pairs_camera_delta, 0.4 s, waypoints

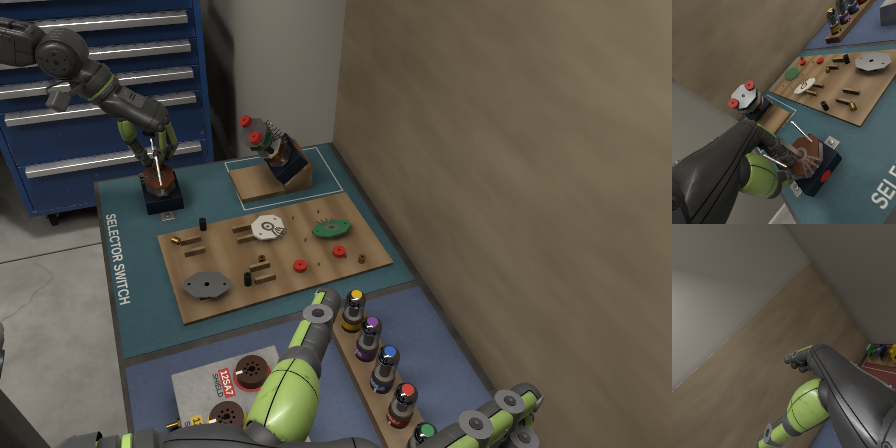R 42 71 291, 54 -43 72, 83 39 -39, 96, tips 15 -12 123, 21 106 124, 4 106 125, -13 107 122, -28 104 102. L -330 -115 973, -2 73 68, -100 0 -4, 2, tips 15 -38 124, 24 -53 125, 6 -57 125, -10 -43 55, -22 -42 51. Base. Camera 684, 9 -72 -69

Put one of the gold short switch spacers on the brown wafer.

R: position x=-1 y=+0 z=+0 rotation rx=+0.0 ry=-0.3 rz=-0.3 | L: position x=+0 y=+0 z=+0 rotation rx=+0.1 ry=-0.4 rz=-0.3 grip=+10 thumb thumb_x=+0 thumb_y=+6 thumb_z=+0 index index_x=+0 index_y=-6 index_z=+0 middle middle_x=+0 middle_y=-6 middle_z=+0 ring ring_x=+0 ring_y=+0 ring_z=+0 little little_x=+0 little_y=+0 little_z=+0 | base forward=+0 left=+0 turn_left=+0.0
